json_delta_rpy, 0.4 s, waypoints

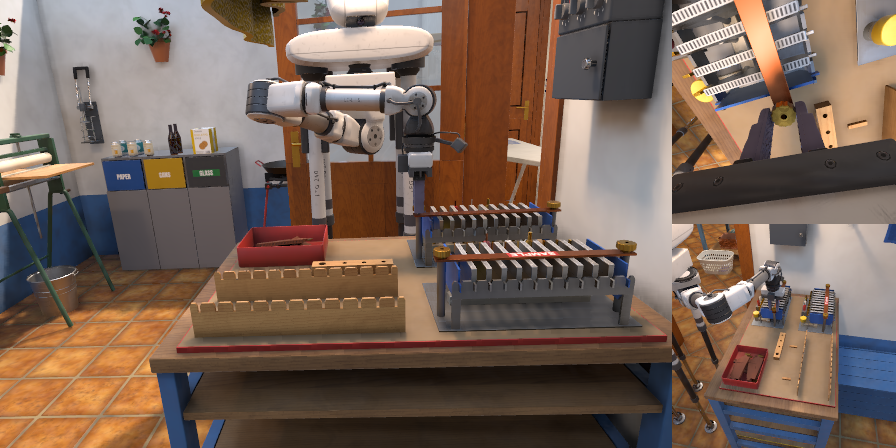R 618 118 140, 0 -1 -100, 100 -6 0, 26. Base. Camera 1578 -3 391, -96 -6 -29, -5 100 -5

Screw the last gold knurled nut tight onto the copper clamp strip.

{"arm": {"position": {"x": 1.3, "y": 1.5, "z": -1.2}, "rotation": {"roll": 0.8, "pitch": -0.2, "yaw": -57.5}, "grip": 0.00}, "base": {"forward": 0.1, "left": 0.0, "turn_left": 0.0}}
